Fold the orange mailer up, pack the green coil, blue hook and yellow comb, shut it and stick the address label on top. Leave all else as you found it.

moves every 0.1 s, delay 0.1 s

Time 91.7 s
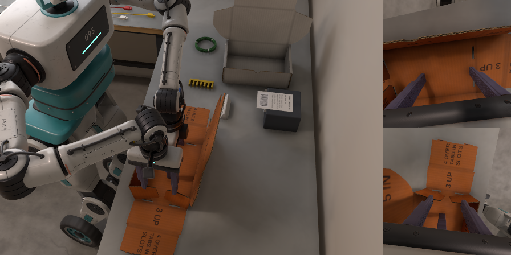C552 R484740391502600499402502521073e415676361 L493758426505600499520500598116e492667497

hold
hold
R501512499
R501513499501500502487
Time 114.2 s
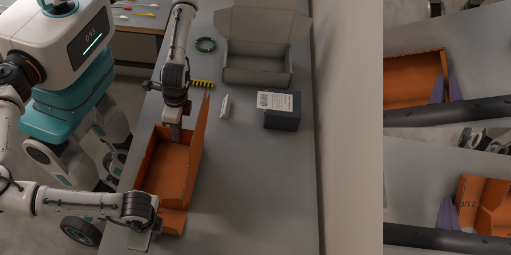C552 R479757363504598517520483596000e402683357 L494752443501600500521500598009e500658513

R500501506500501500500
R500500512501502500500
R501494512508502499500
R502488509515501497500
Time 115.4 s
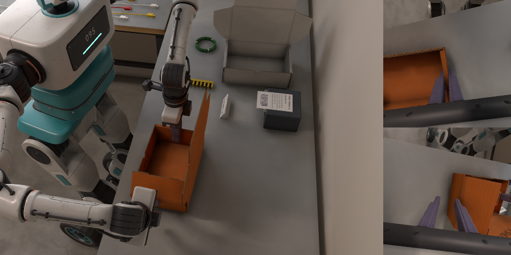C552 R481743376511586550519449584045e400683356 L494752443500600499521501598009e500658513

R505492519502500500495e501499500
R504498518498500500489e502497500 Le500501498
R504503517490500502500e505493501
R503506514481500505486e513488503
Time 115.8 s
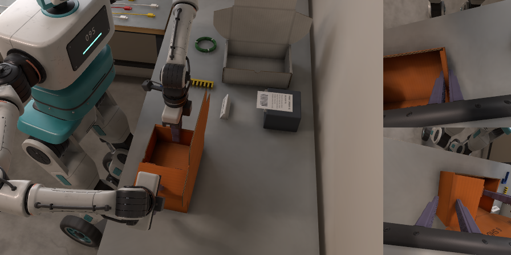C552 R483740385511588546520452586034e401681357 L494752443500600500521500598009e500658513

R502515510475500507500
R500521506472500508500
R495522502474500507500
R492520501480500505500
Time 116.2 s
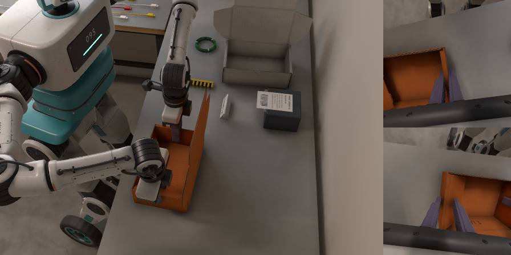C552 R483746389502599510522490597032e410676359 L494752443500600500521500598009e499658513

R493519499489500503500
R496517497496500501468
R498513495
R498506493500500501500
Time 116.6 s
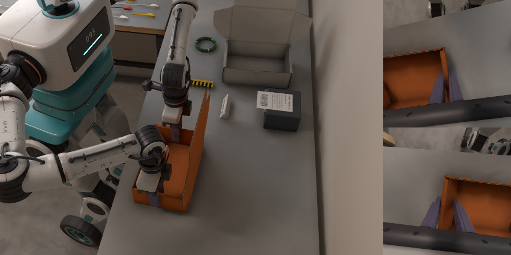C552 R481752389501600500522500597032e412677360 L494752443500600500521500598009e499658513

R499503494
R499502495
hold
hold
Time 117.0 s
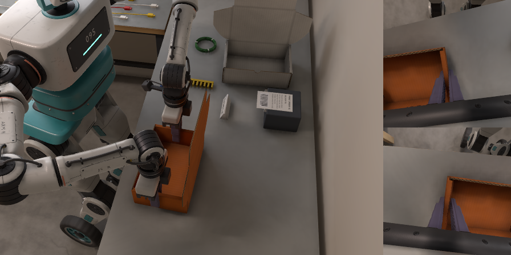C552 R481752387501600501522499598009e411677359 L494752443500600500521500598009e499658513

hold
hold
R500508501e502498500 Le501498498
R500512500
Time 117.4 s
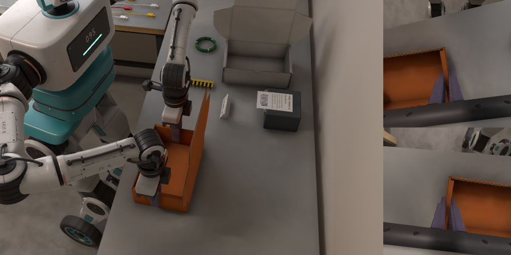C552 R481752387501600500522500598008e411676360 L494752443500600500521500598009e499657513

R500517500
R500521500
R500524500
R500526500
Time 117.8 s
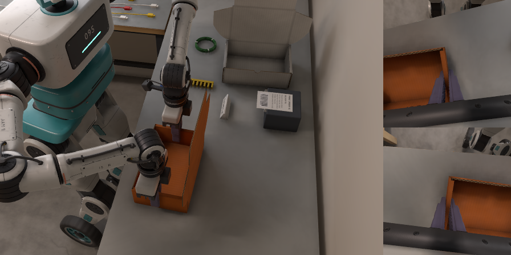C552 R481752387501600499521500598009e412676360 L494752443500600500521500598009e500657512

R500526500
hold
hold
hold
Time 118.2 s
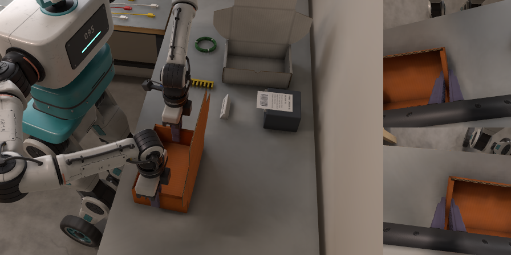C552 R481753387502600499522501598009e412677360 L494752443500600499521500598009e500657512

R499510500 L501501500
R499498502501502502500 L503497501500501501500
R498494516501506502500 L510495512500505501500
R497493531500510501500 L517494525500509500500
R497495539500512500500e515494506 L520496531500511499500
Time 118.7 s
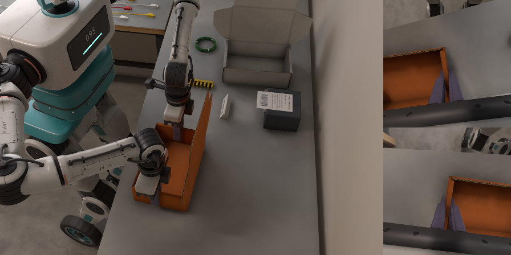C552 R481752389500600500525500597009e412676360 L496751445499600500525500597009e501657516

R497499539501512500500e516493507 L520499530500512499500
R497503538501512500500 L520503529500512499500
R498505536501512500500 L518505526500511499500
R499505523 L511505516
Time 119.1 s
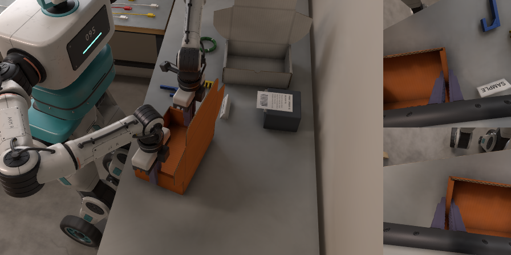C552 R479751409501600499545500589009e421674364 L505751459500600499545501589009e506658532

R499505507501502501500 L503505505501501500500
R499504500 L501504500
hold
R500502500500501501500
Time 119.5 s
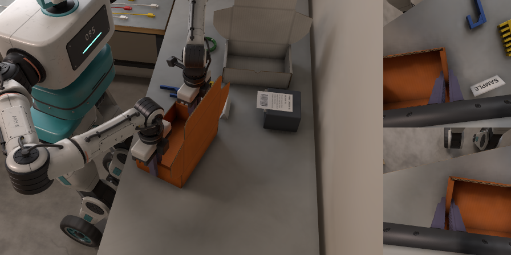C552 R479753412501600500548499588009e422675364 L507752462500600500548500588009e506658533

hold
hold
L500500500500500500500
hold
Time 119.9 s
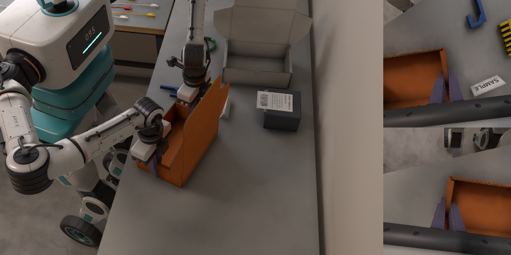C552 R479753413501600500548500588009e422675364 L507752462500600500548500588009e506658533

hold
hold
R500502499500501501519 L500500500500500500519
hold
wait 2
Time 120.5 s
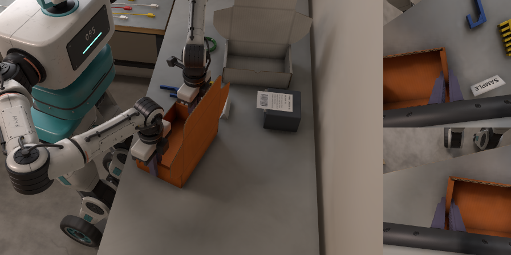C552 R479753413501600499548500588009e422675364 L507752462500600500548500588019e506658533

R500501500
hold
hold
R500498500
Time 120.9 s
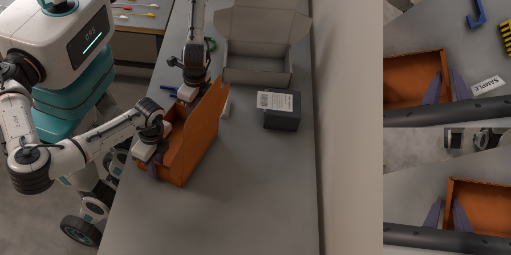C552 R479753413500600500549500587028e423675364 L507751462500600500548500588028e506658533

R500495500 L500498500
R500478500 L500478500
R500458499500499500472 L501454502500499500472
R498451491 L505450515e493477521
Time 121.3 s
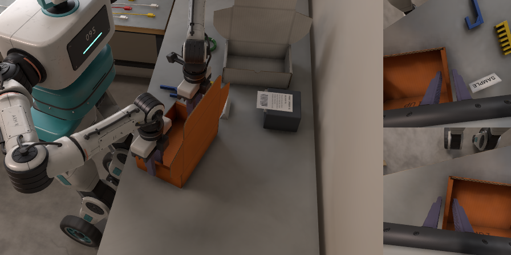C552 R479743412500600500548500588028e421671364 L508741463500600499548500588028e505654535

R496455480501498501500 L512461532501498501500e494481534
R493468466501496501500 L517477546501497501500e496491545
R491482454500494500500 L520490553e497500551
R489489449500494500500 L521496556501498500500e495504552
